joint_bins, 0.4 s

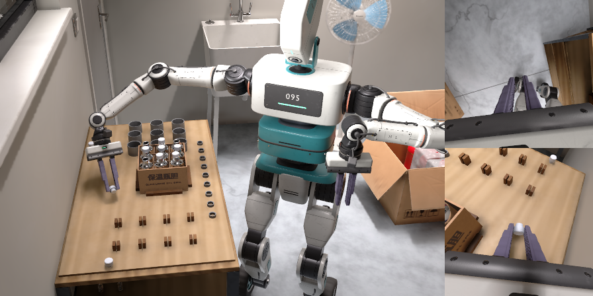R joints 60 86 -87 59 144 -62 -98, 423 -591 65, 42 43 -80, 75 -66 4, 25. L joints 90 60 -79 125 97 -99 86, 363 239 206, 0 0 -100, 36 -93 0, 20. Torso joints 347. Base. Camera 1655 373 1145, -79 -33 -51, -39 92 0

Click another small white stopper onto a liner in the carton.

147 132 139 169 32 127 187 0 128 128 128 128 128 128 128 39 128 128 128 128
